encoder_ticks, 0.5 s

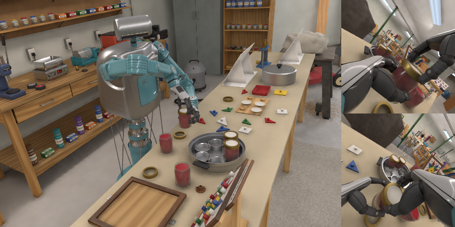R joints 117 26 -117 125 64 -88 130, 448 -129 174, 0 1 -100, 88 -48 -1, 66, tips 16 7 124, 23 88 125, 6 88 125. L joints 40 19 -66 87 126 -9 -2, 450 -125 115, -24 -97 -9, -97 24 1, 63, tips 15 -8 124, 23 -86 125, 7 -86 126. Torso joints 302. Base. Camera 1074 -1327 818, -46 77 -44, 88 48 -8
3378,2343,719,3468,2781,1051,3527,66,16,7,124,23,88,125,6,88,125,2507,2268,1294,3043,3481,1947,2028,63,15,-8,124,23,-86,125,7,-86,126,302,0,0,2048

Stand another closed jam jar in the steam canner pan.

3378,2341,720,3468,2783,1046,3534,51,20,44,118,21,70,124,6,71,123,2507,2270,1290,3047,3480,1959,2031,74,15,0,124,24,-94,125,6,-94,126,302,0,0,2048
